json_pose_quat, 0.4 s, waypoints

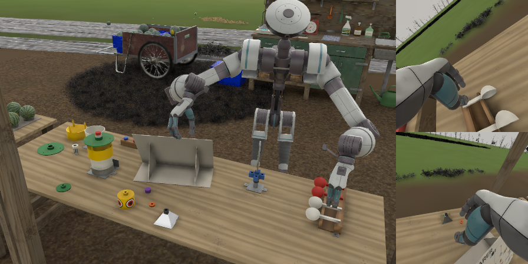R 746 -421 341, 26 27 -93, 70 -71 -1, 50, tips 21 23 153, 30 93 154, 6 93 154. L 849 264 155, 0 0 -100, -98 21 0, 25, tips 21 -35 153, 30 -81 155, 6 -80 155. Base. Camera 2161 -46 1085, -87 -19 -45, -22 98 1
{"right": {"position": [0.746, -0.421, 0.341], "rotation": [0.075, -0.909, -0.370, -0.174], "gripper": 0.050, "thumb": [0.021, 0.023, 0.153], "index": [0.030, 0.093, 0.154], "middle": [0.006, 0.093, 0.154]}, "left": {"position": [0.849, 0.264, 0.155], "rotation": [0.003, 0.628, -0.779, 0.001], "gripper": 0.025, "thumb": [0.021, -0.035, 0.153], "index": [0.030, -0.081, 0.155], "middle": [0.006, -0.080, 0.155]}, "base": [0.000, 0.000, 0.000]}

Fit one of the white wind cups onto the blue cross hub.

{"right": {"middle": [0.006, 0.094, 0.154]}, "left": {"position": [0.846, 0.272, 0.061], "rotation": [0.003, 0.631, -0.776, 0.001]}}
